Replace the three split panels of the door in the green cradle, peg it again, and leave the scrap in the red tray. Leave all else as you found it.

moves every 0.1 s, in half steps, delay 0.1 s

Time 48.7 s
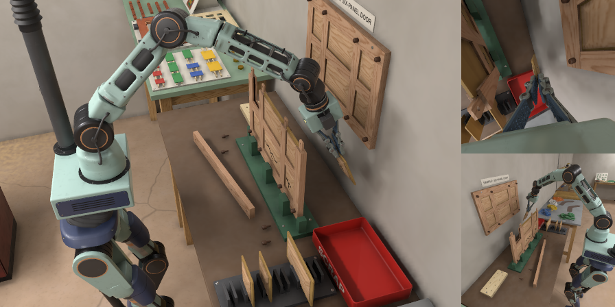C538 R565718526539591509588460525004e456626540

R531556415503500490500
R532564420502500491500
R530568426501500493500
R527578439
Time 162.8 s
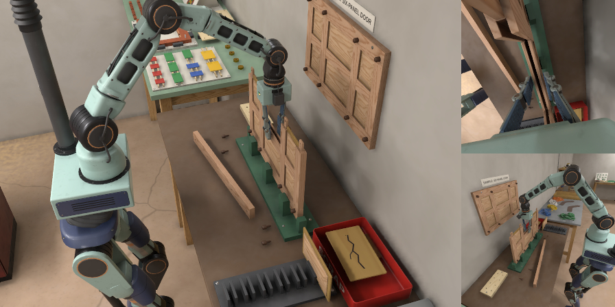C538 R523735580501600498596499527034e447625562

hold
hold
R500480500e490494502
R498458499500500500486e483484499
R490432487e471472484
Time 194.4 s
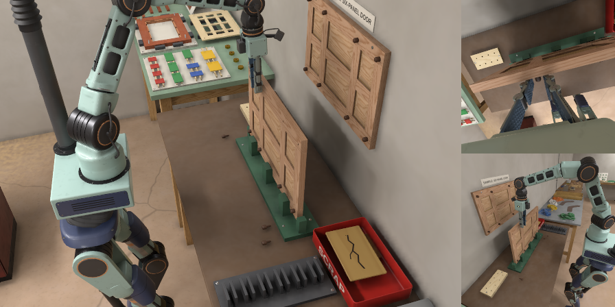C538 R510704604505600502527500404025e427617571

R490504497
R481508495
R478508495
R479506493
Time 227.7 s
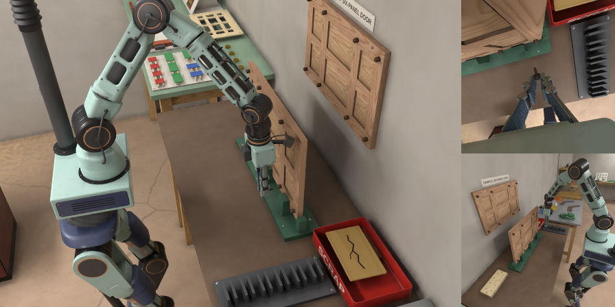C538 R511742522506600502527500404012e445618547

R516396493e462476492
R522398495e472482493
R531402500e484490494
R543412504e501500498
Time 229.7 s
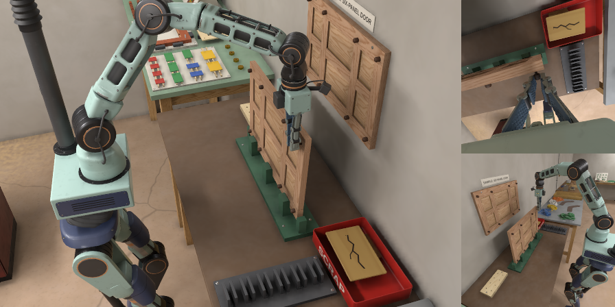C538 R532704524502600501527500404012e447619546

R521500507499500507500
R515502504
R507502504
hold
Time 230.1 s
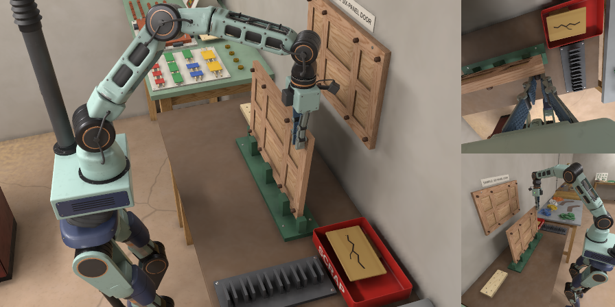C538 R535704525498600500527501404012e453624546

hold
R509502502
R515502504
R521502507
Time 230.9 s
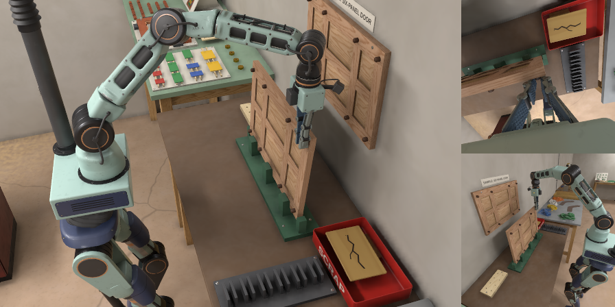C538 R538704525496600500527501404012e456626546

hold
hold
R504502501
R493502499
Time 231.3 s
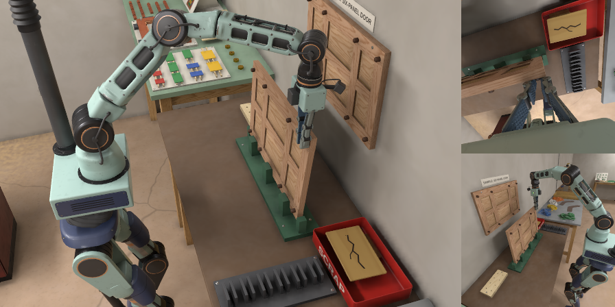C538 R539704525496600500527501404012e457627546

R483502496501502493500
R474502494503500490500
R472502493503500490500
R477502494502500491513
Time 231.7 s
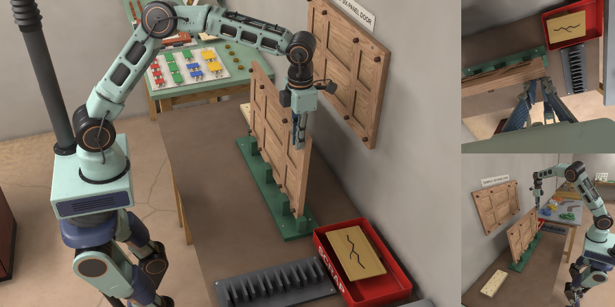C538 R534704524503600501527501404012e450621546

R488502498
R496500499
hold
hold
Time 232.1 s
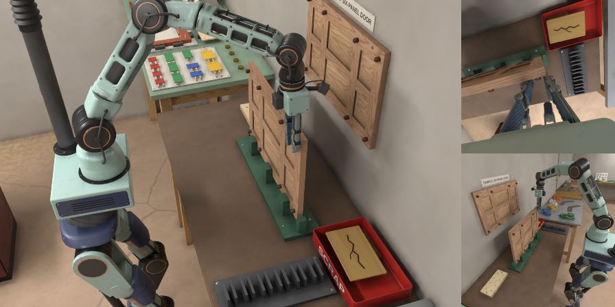C538 R532705524506600502527500404025e445618546

hold
R481498495
R459494490500500500540
R433480481500500500540e443464494
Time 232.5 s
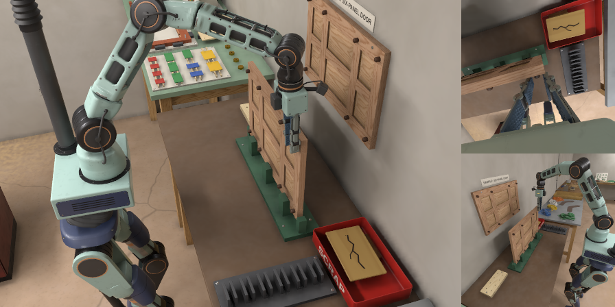C538 R530704523505600502527500404025e444617545

R414470476500500500540
R405464474500500500537
R407464475
R428472480
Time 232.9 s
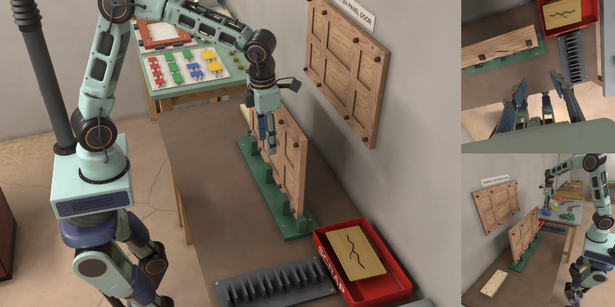C538 R511698518506600502527500404066e427608542

R452482486
R477492494
hold
R500500500
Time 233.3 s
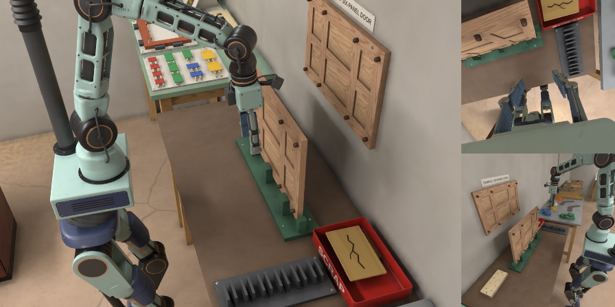C538 R502695516506600502527500404070e416603536

hold
hold
hold
hold
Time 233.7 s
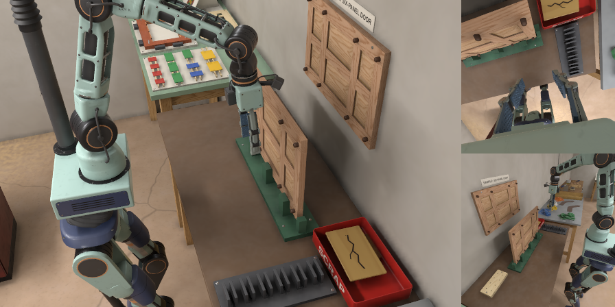C538 R502695516506600502527500404070e416603537

hold
hold
hold
hold
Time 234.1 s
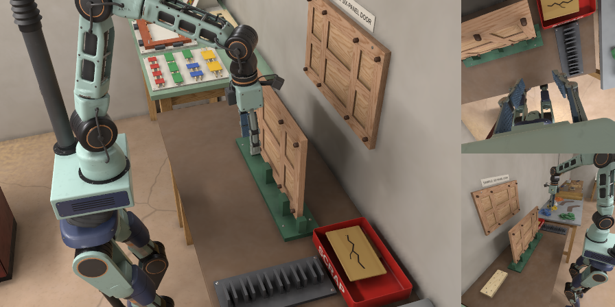C538 R502695516506600502527500404070e416603537

done
